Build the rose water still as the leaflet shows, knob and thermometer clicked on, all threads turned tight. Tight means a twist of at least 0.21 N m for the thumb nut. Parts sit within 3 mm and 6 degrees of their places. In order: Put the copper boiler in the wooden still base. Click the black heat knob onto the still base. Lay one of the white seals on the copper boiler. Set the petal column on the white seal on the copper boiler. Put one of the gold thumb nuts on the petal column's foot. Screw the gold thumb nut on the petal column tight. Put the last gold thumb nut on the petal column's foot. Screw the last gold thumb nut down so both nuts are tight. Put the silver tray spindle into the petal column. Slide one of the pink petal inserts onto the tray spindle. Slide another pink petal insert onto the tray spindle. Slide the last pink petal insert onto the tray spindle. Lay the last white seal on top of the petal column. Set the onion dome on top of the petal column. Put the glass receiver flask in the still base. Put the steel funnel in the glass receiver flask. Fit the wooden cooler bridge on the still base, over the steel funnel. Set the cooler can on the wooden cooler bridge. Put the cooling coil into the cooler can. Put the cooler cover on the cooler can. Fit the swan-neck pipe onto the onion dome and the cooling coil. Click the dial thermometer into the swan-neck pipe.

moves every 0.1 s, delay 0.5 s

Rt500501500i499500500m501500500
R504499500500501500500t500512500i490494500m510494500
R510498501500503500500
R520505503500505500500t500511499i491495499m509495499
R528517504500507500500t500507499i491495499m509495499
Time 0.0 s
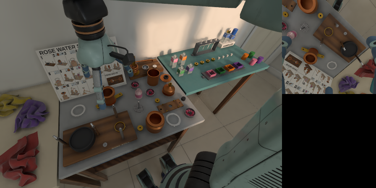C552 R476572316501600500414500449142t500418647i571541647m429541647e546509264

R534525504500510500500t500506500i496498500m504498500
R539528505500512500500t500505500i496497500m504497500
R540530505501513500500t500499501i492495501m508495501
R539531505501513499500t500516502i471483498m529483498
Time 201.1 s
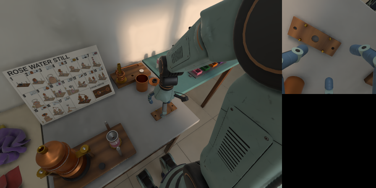C552 R530635337499600500415499447086t500449646i544525646m456525647e538511274

R502511501
R500504500500499499500
hold
hold
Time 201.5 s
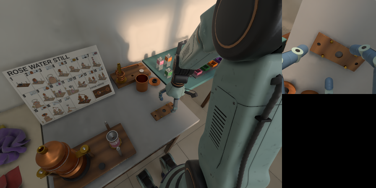C552 R544644347499600500415499447086t500449646i544525646m456525647e539515288

R501509499500501500500t500505500i495497500m504498500
R501517499500502500500
R501519500t500505500m504498500
R500515500t500505500i496498500m504497500
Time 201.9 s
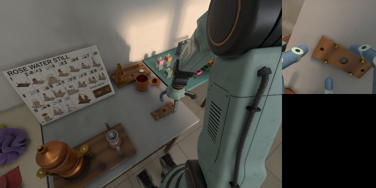C552 R545648348500600500416500446086t500449646i544525646m456525647e539517294

R500509500t500505500i496498500m504497500
Rt500505500i496498500m504497500
R500500500t500505500i496498500m505498500
Rt500505500i496498500m505498500
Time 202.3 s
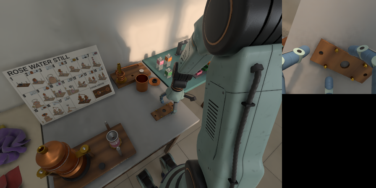C552 R545654348500600499415499448077t500453646i540523646m459524647e539520298

Rt500505500i496498500m505498500
Rt500505500i496498500m505497500
Rt500501500i499499500m502499500
Rt500504499i495497499m506497499
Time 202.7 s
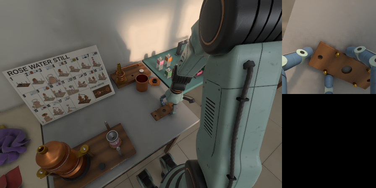C552 R545656348500600500415500448067t500459647i536521646m463521647e539521300

Rt500505498i493496498m508496497
Rt500507498i492496498
Rt500506499m507496498
hold
R500501500t500504500i493497499m507497499
R500496500t500504499i492496498m508496498
R499490499500501500500t500504499i491496498m509495498
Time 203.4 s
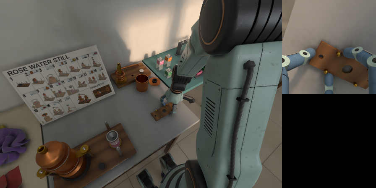C552 R545656348500600500415500448059t500463646i533518646m467519647e539521300

R498481498500505500500t500504499i490496498m510496498
R497473496500509500500
R492467492500512500500
R486464487500515500500i490496497
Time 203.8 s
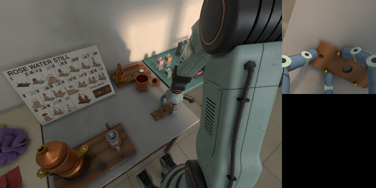C552 R545655348500600500415500448052t500469645i531517646m469517646e539520299

R479466481500517500500
R475471476499518500500
R473479474499519501500
R472484474499519501500
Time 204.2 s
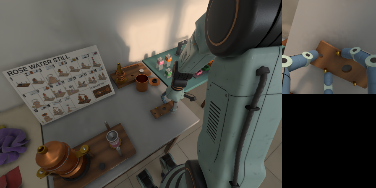C552 R544648347500600500411500454051t500469645i531516646m469516646e539517292

R471487473499519501500
R471489474500519501500
R471491473499519501500
R471491473499518501500
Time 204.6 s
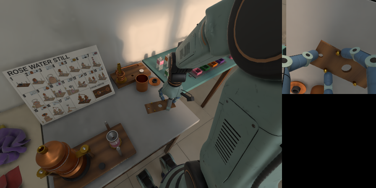C552 R535632338501600501402501480051t500469645i531516646m469516646e539510272

R472492475499518501500
R472492474499519501500
R471491474499519501500
R471491474499519501500
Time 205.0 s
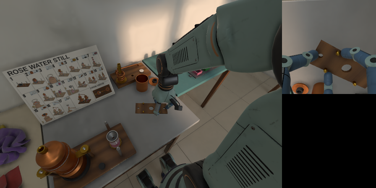C552 R522627327500600501400500509051t500469645i531516646m469516646e542508261

R470491473499519501500
R470491472499519501500
R469490472499518501500
R468490472499518501500
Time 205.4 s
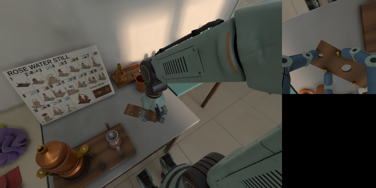C552 R510623316500600501407500536051t500469645i531516646m469516646e548508256

R467490470499518501500
R468492470499518500500
R470496473499515500500
R475502478499512501500
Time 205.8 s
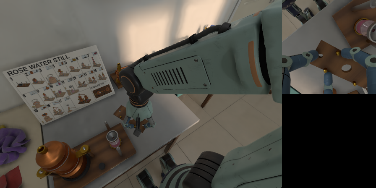C552 R497619304500600501421500561051t500469645i531516646m469516646e553508257

R485508487499508501500
R494511494499505501500
R498508498
hold
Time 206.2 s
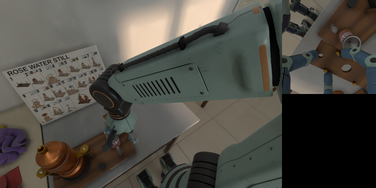C552 R484615292501600501439500579051t500469645i531516646m469516646e552509263

hold
hold
R499500501500500499500
R497501503499500498500
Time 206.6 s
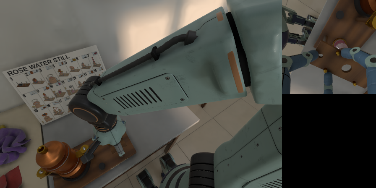C552 R478618287500600500448500585051t500469645i531516646m469516646e549509265

R496502503
R498504501
R500504500
R500504500
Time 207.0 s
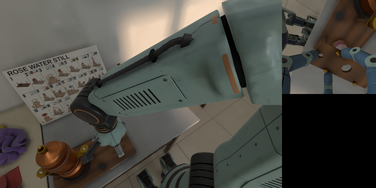C552 R478619287500600500448500586051t500469645i531516646m469516646e548509265

R500505500
R500505500
R500505500
R500505500m511496497
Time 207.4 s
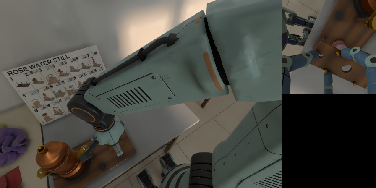C552 R477620287502600499448502586051t500469645i531516646m469516646e545509266

R500504500
R500504500
R500503500
R500502500
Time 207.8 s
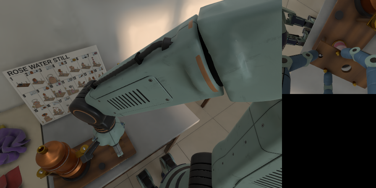C552 R477622287502600499448502586051t500469646i531516646m469516646e544509267

hold
hold
hold
hold
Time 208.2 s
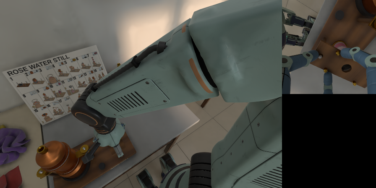C552 R477624287502600499448502586049t500471645i531515646m469515646e543509267

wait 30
R500500500500501499500t500501499m510497497
R500499500500502499500t500495501i496501499m504501499
R499499500500502500500t500482502i509509501m492508501
Rt500472502i518514501m482514501
R500500500t500476501i520513501m480513500
R500499500
R500493500500499500500m494504499
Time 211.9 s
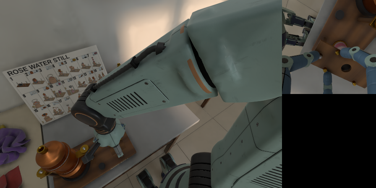C552 R477624287502600499449502586048t500472645i531514646m469514646e543509267

R501485501500497500500
R503480507500496500500
R505481516500495500500
R507490530500494500500
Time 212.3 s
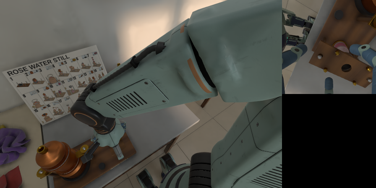C552 R477623287502600499450502587097t500443647i549528647m451528647e543509267

R510499542500492500500
R512505548500491500500
R513507550501490500500
R513507550501489500500
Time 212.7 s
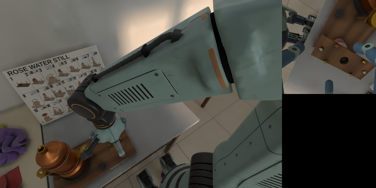C552 R478617289502600499447502584100t500442647i551529647m450529646e546509266

R514507551501488500500
R514507552501487500500
R513507552501487500500
R513507550501488500500
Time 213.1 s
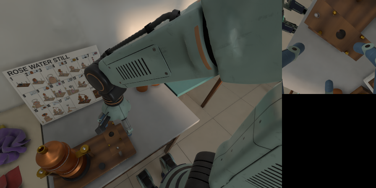C552 R482617307501600498437502577100t500442647i551529647m450529646e544509265

R513507550502488500500
R513507550502488500500
R513507551501488500500
R513507550501488500500
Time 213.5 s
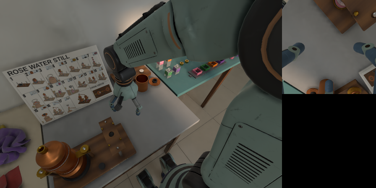C552 R489620332501600498422502563100t500442647i551529647m450529646e535511274

R513507551501488500500
R513507551501489500500
R513507550501490500500
R512507546501491500500
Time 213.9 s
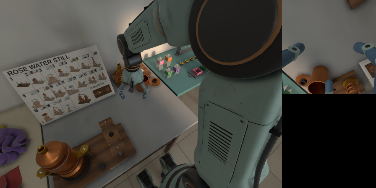C552 R494622350500600499413501550100t500442647i551529647m450529646e531515283

R511508541501492500500
R507511527501495500500
R503512514501497500500
R501508505
